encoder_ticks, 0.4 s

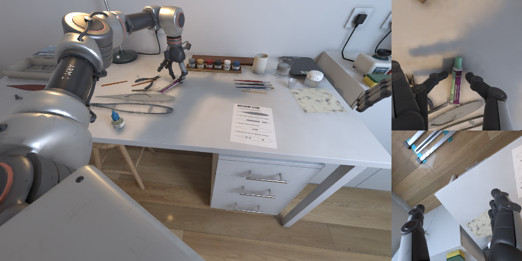R joints 113 25 -95 82 110 -98 -33, 649 -169 168, 0 0 -100, 0 100 0, 126, tips 0 -75 145, 23 74 147, 0 74 147, -23 74 147. L joints 107 47 -123 42 -68 86 -108, 667 537 29, 0 0 -100, -14 -99 0, 34, tips 0 26 145, 23 -103 129, 0 -25 147, -23 -103 129. Torso joints 444. Camera 117 47 426, 57 40 -71, 57 -82 0
3336,2337,964,2983,3301,938,1675,126,0,-75,145,23,74,147,0,74,147,-23,74,147,3267,2586,652,2525,1278,3024,824,34,0,26,145,23,-103,129,0,-25,147,-23,-103,129,444

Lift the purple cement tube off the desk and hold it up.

3336,2337,964,2984,3301,938,1675,126,0,-75,145,23,74,147,0,74,147,-23,74,147,3259,2589,654,2529,1278,3015,825,34,0,26,145,23,-103,129,0,-25,147,-23,-103,129,444
